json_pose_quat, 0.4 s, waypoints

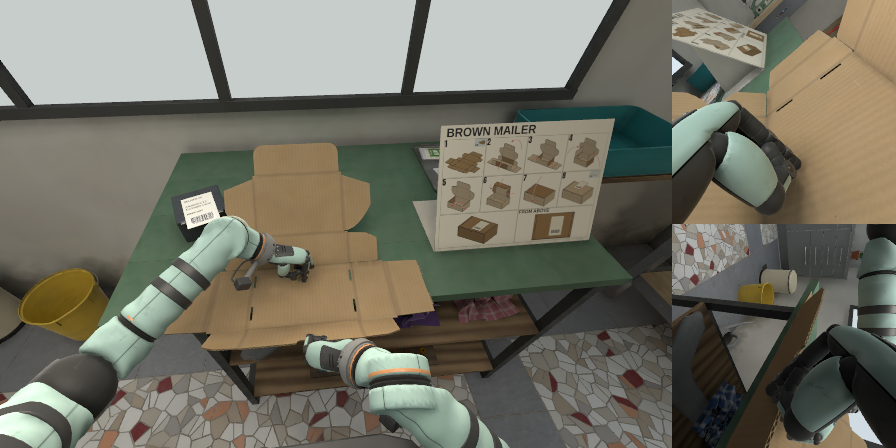R 328 -17 886, 67 -8 -74, 12 99 0, 0, tips 17 36 68, 15 37 103, 5 36 63. L 486 22 854, -7 -18 -98, -23 96 -16, 0, tips 18 -37 67, 14 -40 105, 5 -37 63. Base. Head -6 41. Camera 117 -9 1412, 69 -8 -72, -11 -99 1
{"right": {"position": [0.328, -0.017, 0.886], "rotation": [0.362, 0.055, 0.930, -0.021], "gripper": 0.000, "thumb": [0.017, 0.036, 0.068], "index": [0.015, 0.037, 0.103], "middle": [0.005, 0.036, 0.063]}, "left": {"position": [0.486, 0.022, 0.854], "rotation": [0.043, 0.111, -0.989, 0.088], "gripper": 0.000, "thumb": [0.018, -0.037, 0.067], "index": [0.014, -0.040, 0.105], "middle": [0.005, -0.037, 0.063]}, "base": [0.000, 0.000, 0.000], "head": [-0.108, 0.722]}

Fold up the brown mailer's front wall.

{"right": {"position": [0.357, -0.018, 0.905], "rotation": [0.265, 0.082, 0.960, -0.026], "thumb": [0.018, 0.037, 0.067], "index": [0.013, 0.045, 0.106], "middle": [0.006, 0.035, 0.062]}, "left": {"position": [0.485, 0.022, 0.846], "rotation": [0.044, 0.112, -0.989, 0.084], "thumb": [0.019, -0.038, 0.068], "index": [0.014, -0.045, 0.106]}}
